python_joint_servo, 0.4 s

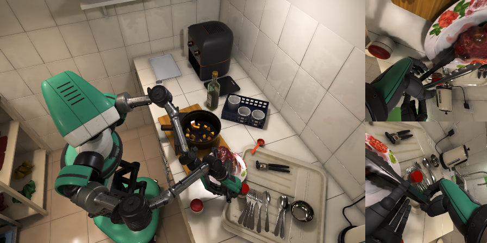R joints 116 26 -107 72 76 -74 44, 657 -166 135, -9 -27 -96, 100 -3 -9, 10, tips 15 32 124, 23 57 125, 6 58 124, -10 43 56, -22 42 51. L joints 115 7 -116 84 59 -42 -74, 646 -100 110, 99 -13 -11, 15 38 91, 62, tips 15 -8 125, 21 -85 125, 4 -85 125, -12 -86 122, -27 -88 109. Torso joints 242. Base. Camera 509 -565 1123, -6 63 -77, 100 6 -4
right.servo_j([2.028, 0.460, -1.873, 1.254, 1.320, -1.297, 0.765])
right.gripper.move(0.010)
right.move_thumb(0.015, 0.032, 0.124)
right.move_index(0.023, 0.057, 0.125)
right.move_middle(0.006, 0.058, 0.124)
right.move_ring(-0.010, 0.043, 0.056)
right.move_little(-0.022, 0.042, 0.051)
left.servo_j([2.009, 0.124, -2.025, 1.459, 1.032, -0.724, -1.293])
left.gripper.move(0.062)
left.move_thumb(0.015, -0.008, 0.125)
left.move_index(0.021, -0.085, 0.125)
left.move_middle(0.004, -0.085, 0.125)
left.move_ring(-0.012, -0.086, 0.122)
left.move_little(-0.027, -0.088, 0.109)
torso.move(0.242)
base.move(0.000, 0.000, 0.000)

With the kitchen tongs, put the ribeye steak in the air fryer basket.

right.servo_j([2.028, 0.459, -1.873, 1.252, 1.321, -1.297, 0.763])
right.gripper.move(0.000)
right.move_thumb(0.018, 0.055, 0.116)
right.move_index(0.021, 0.046, 0.121)
right.move_middle(0.005, 0.048, 0.120)
right.move_ring(-0.010, 0.043, 0.055)
left.servo_j([1.988, 0.101, -2.024, 1.389, 1.061, -0.699, -1.346])
left.move_thumb(0.015, -0.009, 0.125)
left.move_ring(-0.012, -0.085, 0.122)
left.move_little(-0.027, -0.087, 0.109)
